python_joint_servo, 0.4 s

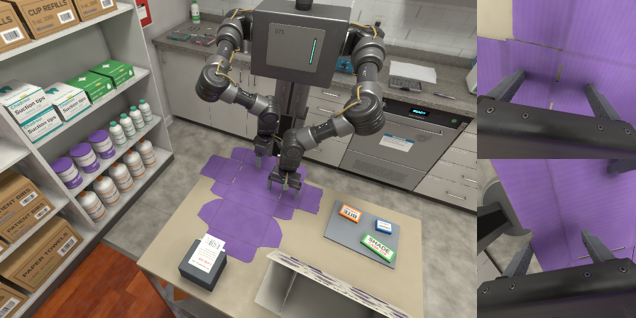R joints 81 -2 -119 108 -67 -19 -66, 359 -29 51, 4 -1 -100, 100 -9 4, 83. L joints 81 8 -124 87 -55 -7 -15, 482 100 15, 1 0 -100, -8 -100 0, 105. Torso joints 903. Base. Camera 1163 141 895, -65 -23 -72, -34 94 1
right.servo_j([1.411, -0.035, -2.070, 1.882, -1.163, -0.334, -1.155])
right.gripper.move(0.083)
left.servo_j([1.421, 0.139, -2.157, 1.516, -0.954, -0.127, -0.269])
left.gripper.move(0.105)
torso.move(0.903)
base.move(0.000, 0.000, 0.000)

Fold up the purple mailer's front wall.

right.servo_j([1.409, -0.034, -2.072, 1.852, -1.158, -0.332, -1.174])
right.gripper.move(0.080)
left.servo_j([1.402, 0.128, -2.168, 1.488, -0.944, -0.118, -0.293])
torso.move(0.902)
